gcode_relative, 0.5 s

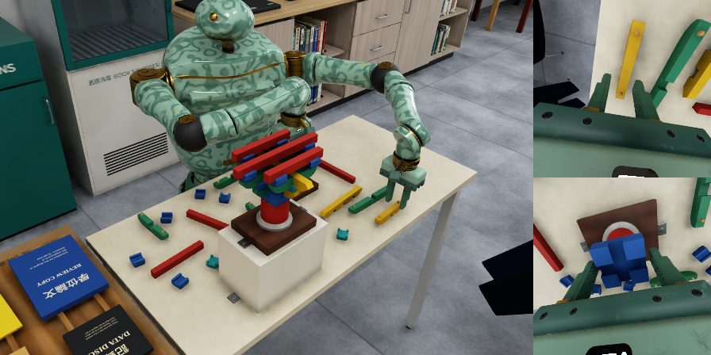R 433 78 912, -2 0 -100, 32 -95 0, 78. L 649 307 850, -1 1 -100, -94 -35 0, 34. Base. Camera 1439 -468 1642, -74 35 -57, 41 91 3

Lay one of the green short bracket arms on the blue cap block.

T1 G91 G1 X32.1 Y-53.3 Z41.7 A0.0 B-0.1 C-1.1 S32.2
